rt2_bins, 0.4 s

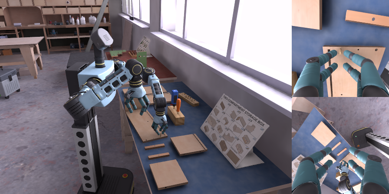R 369 -374 1225, 5 3 -100, -94 34 -4, 41, tips 19 -28 131, 19 28 131, -19 28 131, -19 -28 131. L 456 -70 897, 0 -1 -100, -87 -50 1, 14, tips 18 15 131, 19 -15 131, -19 -14 130, -19 15 131. Base. Camera 545 -1281 1735, -13 89 -43, 99 15 -1

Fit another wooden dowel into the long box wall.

0 128 128 128 128 128 128 161 128 128 128 128 128 128 128 128 128 128 128 128 128 128 134 128 128 128 255 128 123 128 128 133 128 128 132 128 128 124 128 128 128 128
